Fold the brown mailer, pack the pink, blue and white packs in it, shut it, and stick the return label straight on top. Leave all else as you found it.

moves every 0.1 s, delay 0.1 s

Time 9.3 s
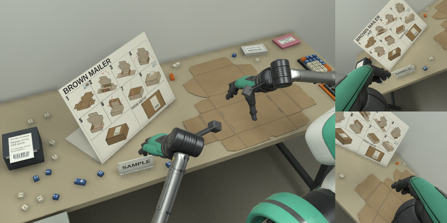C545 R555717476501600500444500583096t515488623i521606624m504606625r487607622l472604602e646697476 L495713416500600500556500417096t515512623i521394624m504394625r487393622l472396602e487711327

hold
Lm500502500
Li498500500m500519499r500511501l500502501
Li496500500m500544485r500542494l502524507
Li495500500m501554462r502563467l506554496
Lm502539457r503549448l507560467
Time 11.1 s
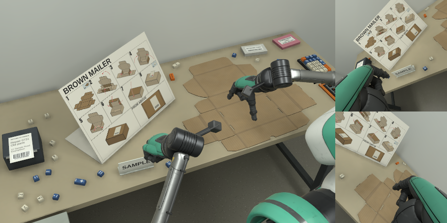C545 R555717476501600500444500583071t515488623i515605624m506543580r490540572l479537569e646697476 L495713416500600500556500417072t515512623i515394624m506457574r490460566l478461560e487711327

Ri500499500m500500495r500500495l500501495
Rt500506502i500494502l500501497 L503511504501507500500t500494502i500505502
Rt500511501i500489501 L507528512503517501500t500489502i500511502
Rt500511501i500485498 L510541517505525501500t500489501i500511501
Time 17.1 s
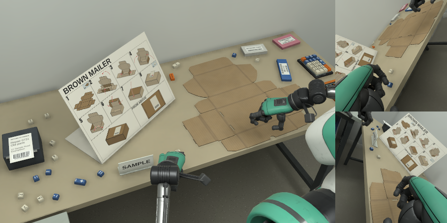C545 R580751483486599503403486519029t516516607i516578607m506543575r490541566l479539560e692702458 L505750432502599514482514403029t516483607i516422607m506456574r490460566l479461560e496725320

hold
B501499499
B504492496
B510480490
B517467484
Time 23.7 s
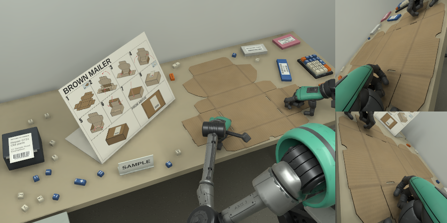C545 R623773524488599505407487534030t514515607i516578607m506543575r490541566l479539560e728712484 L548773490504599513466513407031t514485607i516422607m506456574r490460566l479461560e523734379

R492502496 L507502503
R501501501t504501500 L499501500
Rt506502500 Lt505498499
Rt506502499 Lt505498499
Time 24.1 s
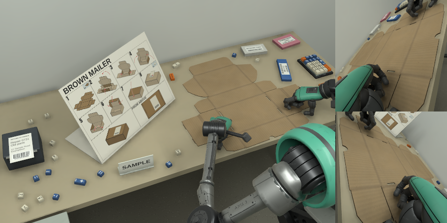C545 R623773525488599505407487534031t515515607i516578607m506543575r490541566l479539560e728712484 L548773490505599513466514407030t516485607i516422607m506456574r490460566l479461560e523734379

R499501499500500500500 L502501500500500500500
hold
Lt503499500
R498499498 L502499500
R497495497500501502500 L504495501
R496490497 L505490501
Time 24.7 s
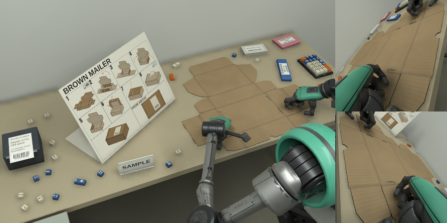C545 R623773525488599505407487534030t516516607i516578607m506543575r490541566l479539560e728711484 L548773489505599512466513407030t516484607i516422607m506456574r490460566l479461560e523733379

R495485497 L506485502501499499500
R493483496 L508483503
R490482495t505502499 L510482504t505498498
R488482494 L513482505
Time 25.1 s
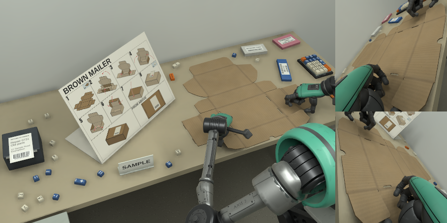C545 R622768524487599505407486534031t515515607i516578607m506543575r490541566l479539560e728710484 L549767490505599513466514407031t514485608i516422607m506456574r490460566l479461560e522733381

R485484493 L515484506t506497498
R482489491 L518490508
R478497490499502501500t506502499 L522498511500498499500
R473505489499504501500 L526506513500496499500
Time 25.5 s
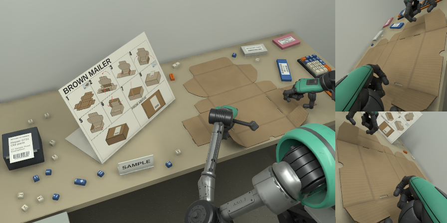C545 R617760522487599506407486534029t514517607i516578607m506543575r490541566l479539560e725712486 L554759492504599513466514407029t515483606i516422607m506456574r490460566l479461560e522734386

R469512488499505501500t507500500 L529512515500495499500t506500499
R469519489499505500500 L528520517499495499500
R472524492499505500500t505493503 L525525517499495499500t504506502
R474518494500504502500t501493502 L522520516501496500500t500506502
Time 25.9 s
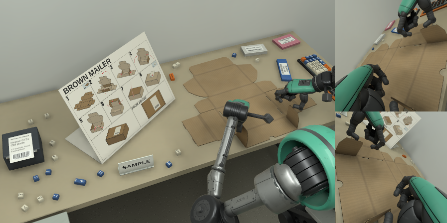C545 R607762516488599505409487540027t520519606i516578607m506543575r490541566l479539560e716722488 L565762497504599512472512405026t520481606i516422607m506456574r490460566l479461560e529741393

R480511490501502501500t499496501 L520511508t499504501
R485515490 L517515504t498503500
R489521494t498499500 L512521503t497502500
R493520497t498500500 L507520504t497501500
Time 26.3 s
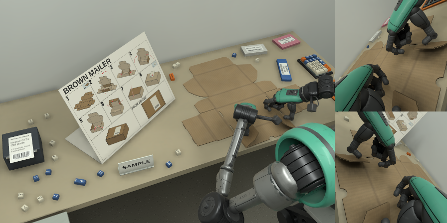C545 R599768513487599506410486542032t519514607i516578607m506543575r490541566l479539560e710728488 L572768501504599513474513404031t519485607i516422607m506456574r490460566l479461560e534744396

R497512499t497501499 L502512502
R499506500 Lt499500500
hold
L499507502
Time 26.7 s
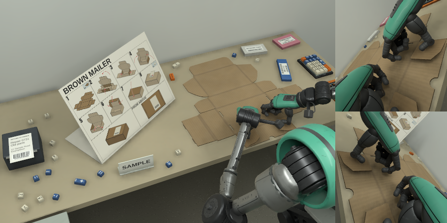C545 R598771512487599506410486542030t516516607i516578607m506543575r490541566l479539560e709729487 L574770501503599513474514404030t515485607i516422607m506456574r490460566l479461560e534745396

hold
R500495504 L497496501
R503477505 L495478500
R509459506500499501500t499500500 L490460498501501499500
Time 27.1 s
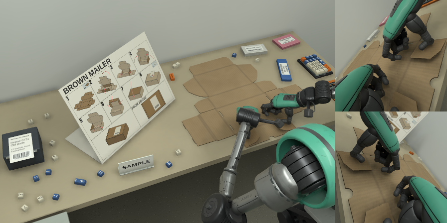C545 R598768514487599506410486542030t516516607i516578607m506543575r490541566l479539560e710728488 L573767501503599513474513404031t516485607i516422607m506456574r490460566l479461560e533744396

R516453505500497501500 L486453493501503499500t500499499
R515464504500497500500t500501500 L487463492
R508482502500498500500t501500500 L493481495500502500500t500499500
R502496501
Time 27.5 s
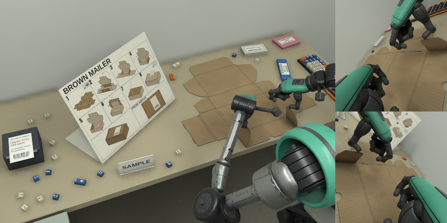C545 R603754515487599506409485540030t515516607i516578607m506543575r490541566l479539560e714721490 L568753499504599514472514405029t516484607i516422607m506456574r490460566l479461560e529740397

hold
hold
L500500500
hold
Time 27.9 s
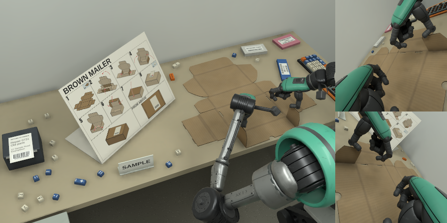C545 R603754515486599505409485539030t516516607i516578607m506543575r490541566l479539560e715721490 L568753499504599513471514405029t516484607i516422607m506456574r490460566l479461560e528740397

hold
hold
R514499518500497499500 L476498501500502500500
R527498537500495499500 L453497504500504500500
R523499552501496500500e509482504 L446499516500504500500
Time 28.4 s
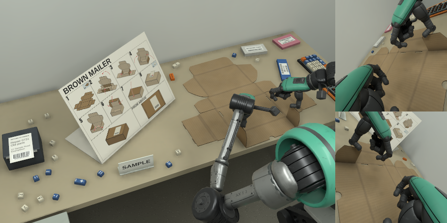C545 R605754518487599505408486538030t516516607i516578607m506543575r490541566l479539560e716719490 L565753499504599513470514406029t516484607i516422607m506456574r490460566l479461560e527739397

R510503556500498500500 L451503529
R501506559500499500500 L455505538501501500500
R498507559 L457506541
R497507558 L459507541
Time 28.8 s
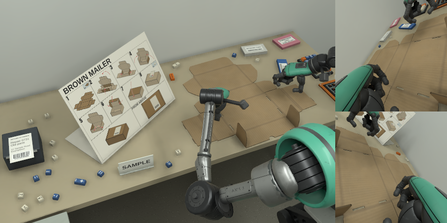C545 R610755543487599504407486534030t516516607i516578607m506543575r490541566l479539560e711717495 L542754511505599513466514407029t516484607i516422607m506457574r490460566l479461560e523733405

R496508557 L461509540
R492521549 L468522538
R489535538 L478535533
R491540521 L490539520
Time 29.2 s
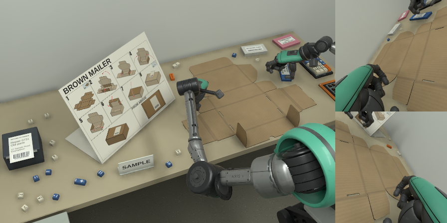C545 R608762565487599504407487534030t516516607i516578607m506543575r490541566l479539560e696720500 L527761527505599513466514407029t516484607i516422607m506457574r490460566l479461560e527730420

R496533508 L498533508
R500519500 L501519500
L501507499
hold
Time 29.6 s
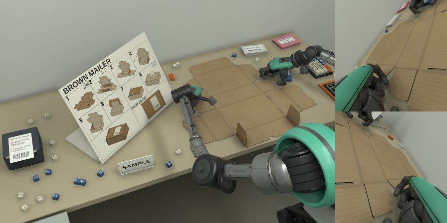C545 R606773569487599504407486534030t516516607i516578607m506543575r490541566l479539560e692723500 L525772531505599513466514407029t516484607i516422607m506457574r490460566l479461560e529732422

hold
hold
R500501499
R500501499 L501501499
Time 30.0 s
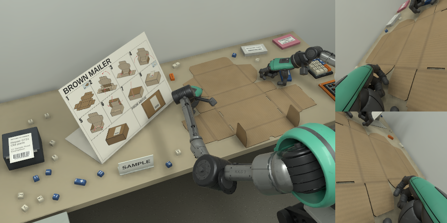C545 R606773569487599505407486534030t516516607i516578607m506543575r490541566l479539560e692723500 L525772531504599513466514407029t516484607i516422607m506457574r490460566l479461560e529732422

R499502500 L501502500
L500502500
R499502500 L500502500
R500502500 L500502500
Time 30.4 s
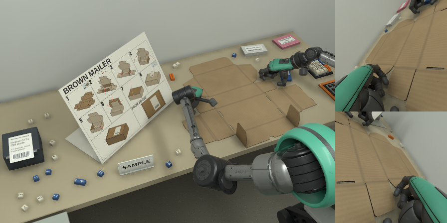C545 R606774569487599505407486534030t516516607i516578607m506543575r490541566l479539560e692723500 L525773531504599513466514407029t516484607i516422607m506457574r490460566l479461560e529732422

hold
hold
R499502500 L501502501
R497502499 L503502502
R496502498 L505502502500500499500t501501500
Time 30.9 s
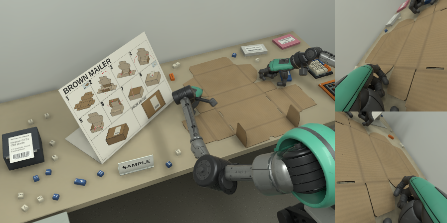C545 R606774569488599505407487534030t516516607i516578607m506543575r490541566l479539560e691723500 L525773531504599513466514407029t516484607i516422607m506457574r490460566l479461560e530732422

R495502497 L505502502t501501500
R495502497 L505502502
R494502497 L506502502
R494502498 L506502502
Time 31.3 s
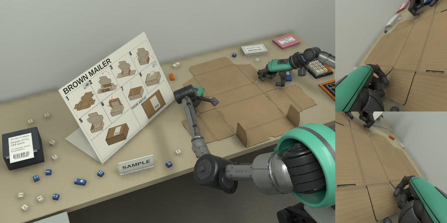C545 R604774568488599505407487534030t515516607i516578607m506543575r490541566l479539560e691724500 L527773532505599513466514407030t516484607i516422607m506457574r490460566l479461560e530732422

R494502498 L506502503
R494502497 L506502503
R493502496 L507502503499500499500
R492502496499500501500t503502500 L509502504t504499499
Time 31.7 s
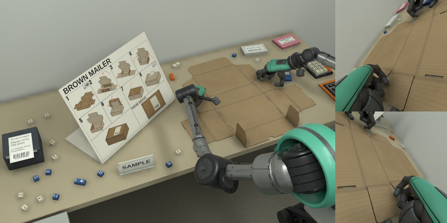C545 R603774567488599505407487534031t513515607i516578607m506543575r490541566l479539560e690724500 L529773533504599513466514407031t514485607i516422607m506457574r490460566l479461560e531732423

R500501501500500500500 L499501500500500500500
R501501501500500501500t506503499 Lt506497499
Lt506498499
Rt504502499
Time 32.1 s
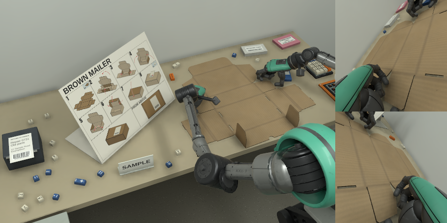C545 R603774568488599505407487534030t515516607i516578607m506543575r490541566l479539560e690724500 L528773532504599512466513407030t516484607i516422607m506457574r490460566l479461560e530732423

L503501501t503499499
hold
Rt504501499 L503501501500500499500
R497497498499501501500 L505497501t503499499
R496492497 L506492501501500499500
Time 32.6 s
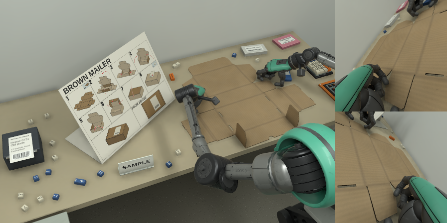C545 R603774568487599505407487534029t515517607i516578607m506543575r490541566l479539560e691724500 L528773532505599512466513407030t516484607i516422607m506456574r490460566l479461560e530732423

R495486496499501501500t505500499 L507487502
R493483495 L508484503
R491483494 L510483504
R488483494 L513483505
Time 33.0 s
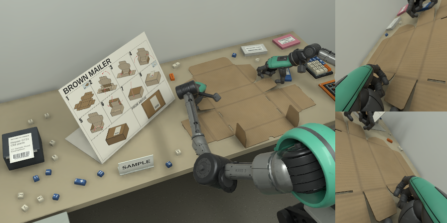C545 R602767567487599505407486534030t515516607i516578607m506543575r490541566l479539560e691722500 L529767533505599513466514407030t515484607i516422607m506457574r490460566l479461560e530731423

R485484493 L515484506
R483487491 L518487508500499499500
R479496490499502500500t506500499 L521495510500498499500t506499499
R475503489499503500500 L525503512500497499500
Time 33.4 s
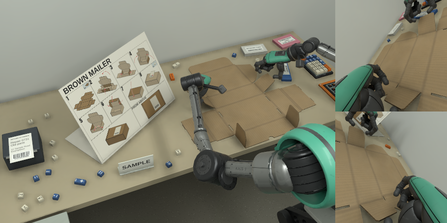C545 R597760565487599505408486535028t515517606i516578607m506543575r490541566l479539560e689720502 L534759535505599514467515407029t515483607i516422607m506457574r490460566l479461560e530729426

R471510488499504500500t506499500 L529510514499496499500
R469517488499504500500 L530517516499495499500
R472523490499505500500t505495502 L528524516499495500500t504504501
R476527492499505499500t502490502 L523528514499496500500t501507502
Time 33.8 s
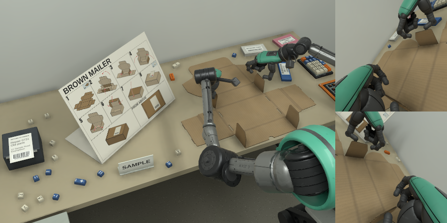C545 R586762559488599504409487540028t521518606i516578607m506543574r490541566l479539560e683722502 L546761540505599512472513405027t520481606i516422607m506457574r490460566l479461560e535731430

R477514493t498496501 L520515513t499504501
R482513490t497499500 L518513506t497502500
R488518491t496500500 L515519503501499500500t496501500
R492521495t497501500 L509522503t497501500
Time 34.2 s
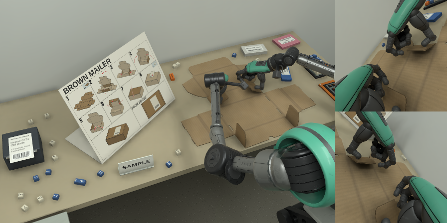C545 R579769556487599505411486543031t518515607i516578607m506543575r490541566l479539560e678725500 L553768544505599513474514404030t517484607i516422607m506457574r490460566l479461560e539733432

R495516499t497501500 L504516503t498501500
hold
Lt499500500
hold
